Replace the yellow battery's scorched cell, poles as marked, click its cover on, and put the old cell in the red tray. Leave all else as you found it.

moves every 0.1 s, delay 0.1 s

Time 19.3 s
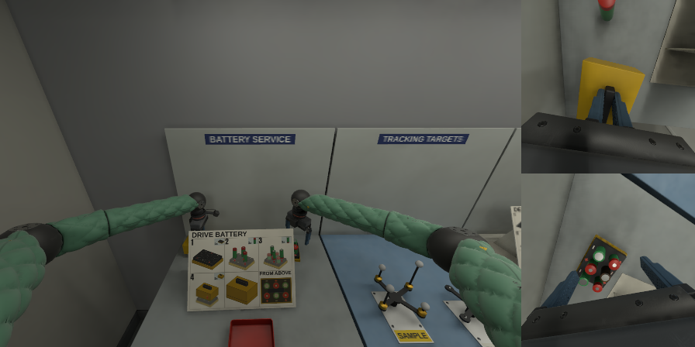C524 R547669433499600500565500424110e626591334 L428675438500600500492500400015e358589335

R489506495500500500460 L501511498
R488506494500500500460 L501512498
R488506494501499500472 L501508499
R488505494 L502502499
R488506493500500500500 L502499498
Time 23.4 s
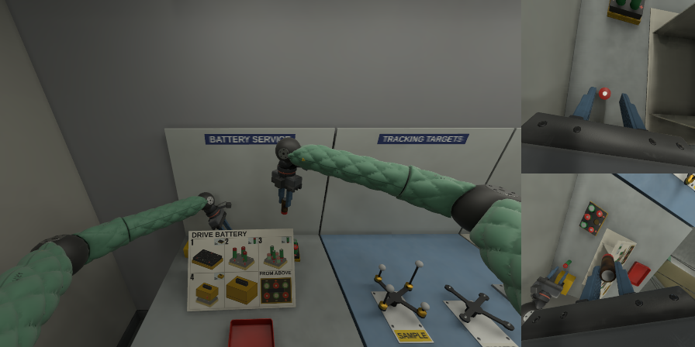C524 R524603404500600501565500424025e631562335 L462672443547588496491500400043e368601339

R478498448
R478499447
R479500448
R478499447
R479499449
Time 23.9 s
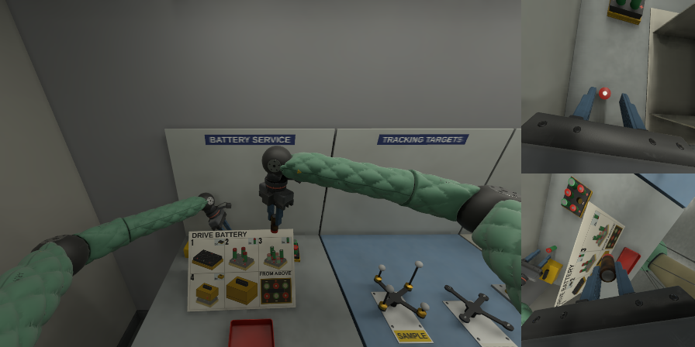C524 R513603377500600501565501424025e631562335 L462673443547588496491500400043e368601339

R479502448
R479507449
R481518453
R484529460e487517506
R488539470e490524504 Le509503506
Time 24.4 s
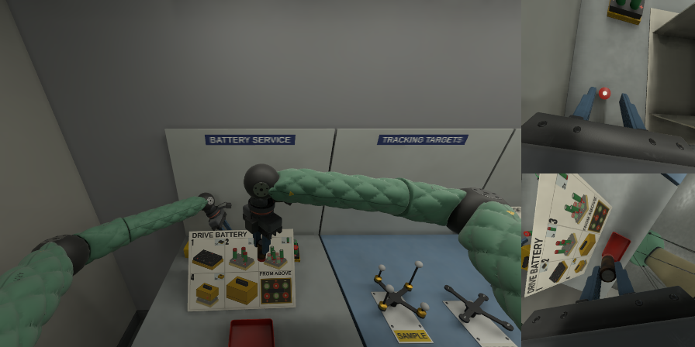C524 R501610350500600501565500424025e626565339 L462672443547588496491500400043e368601339

R492546479e493531501
R496551485e494532499
R498553489e497534497
R498553491
R497552492
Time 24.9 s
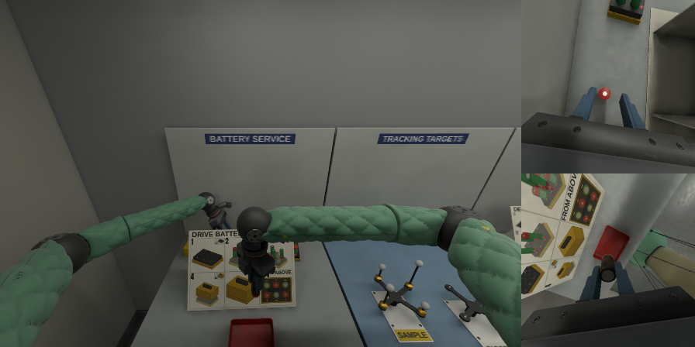C524 R498637343500600500565500424025e623582338 L462672443547588496491500400043e368600339

R497553491
R498551492
R498551492e495530494
R498549492e495525495
R499538494
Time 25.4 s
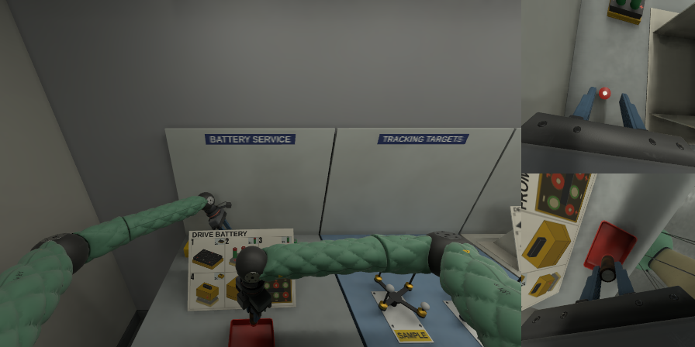C524 R496666339500600500565500424025e621598335 L462672443547588496491500400043e368600339

R500528495
R500514496
hold
R501499499
hold
R501498499
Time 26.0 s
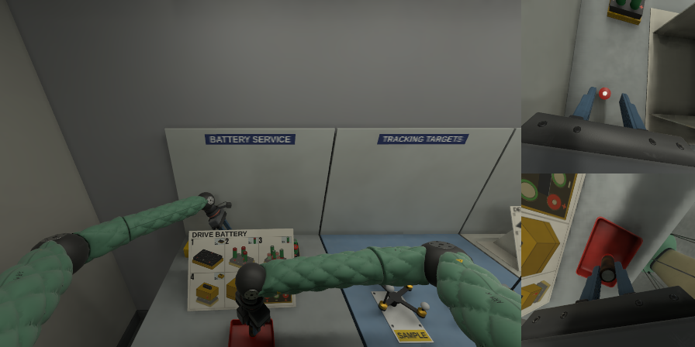C524 R496674338500600500565500424025e620602334 L462672443547588496491500400043e368600339

hold
hold
R501498499
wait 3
R501506499 L502506501
R501513499 L503514502501499501500
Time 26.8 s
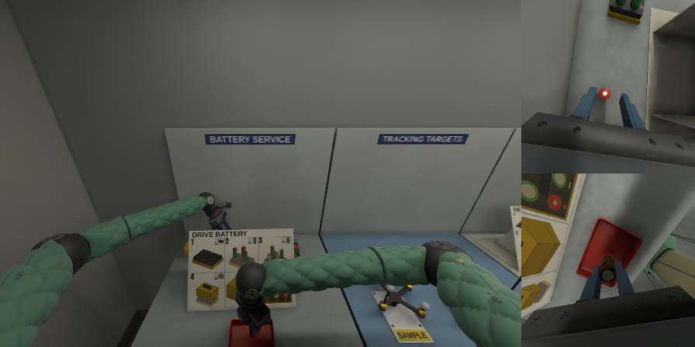C524 R496674338500600500565500424025e620602334 L462672443547588496491500400043e368600339

R501518499 L503520501
R501517499 L502521500
R500516498 L501520499500500500500
R500514498 L501515499
R500508499 L500507499
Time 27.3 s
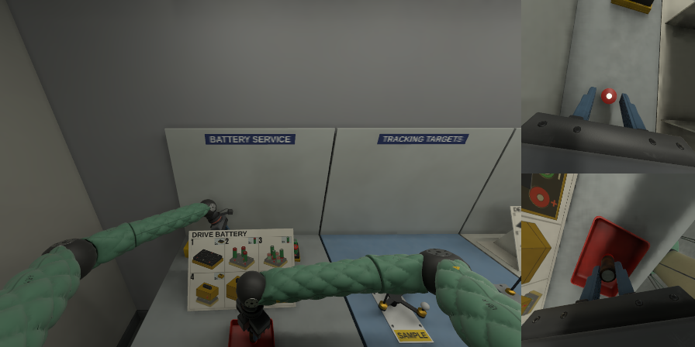C524 R496683338500600500565500424025e620607332 L463683444547588496492500400043e372605340

L501502498
hold
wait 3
R501499498
R501500498
hold
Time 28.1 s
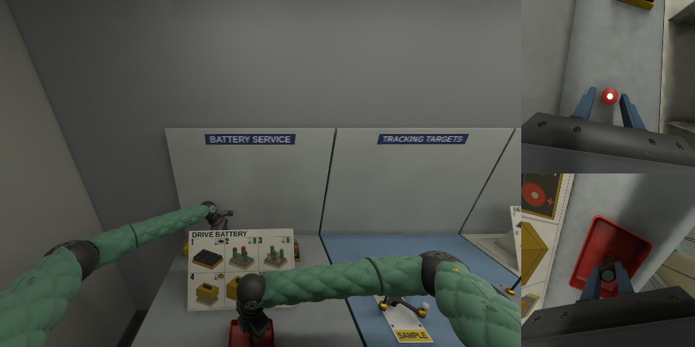C524 R496685338500600500565500424025e620609332 L463685444547588496492500400043e373607340

hold
R501500499500500500518 L500498499500500500460
L500498499500500500460
L501498499500500500460
L501498499500500500467
hold
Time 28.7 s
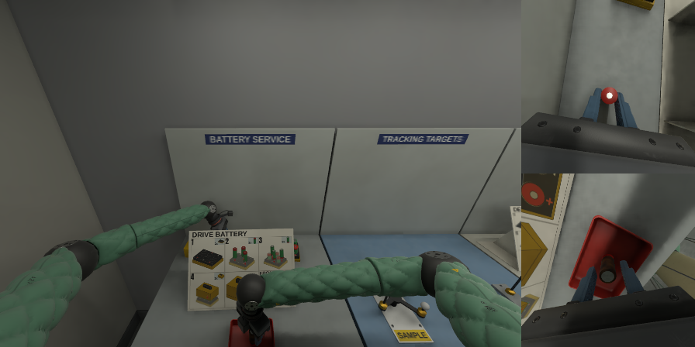C524 R496685338500600500565500424043e620609332 L463685445547588496492500400025e373607340

L501498498
hold
hold
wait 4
R501486499e499491504 L501485499
R501473500e501485506 L501471499501500499500
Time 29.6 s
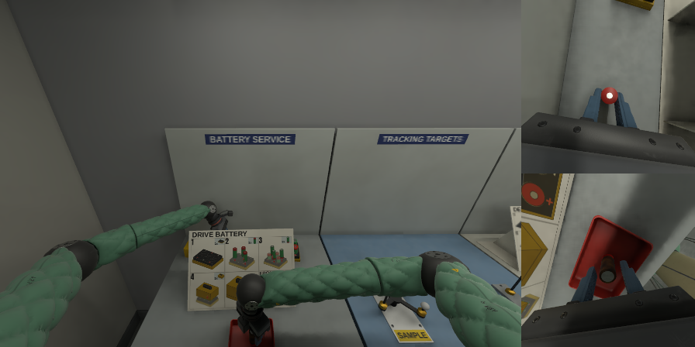C524 R496684338500600500565500424043e620608332 L463683444547588496492500400025e372606340

R502461504498500503500e507482503 L503455498505500494500e491490498
R503455509495500506500e515482499 L505445497510500488500e482493490
R505452518492500511500e523484494 L506438498512500485500e480495486
R507455524489500514500 L506439497512500484500e482500486
R509456528487500515500 L506437498513500484500e483500486
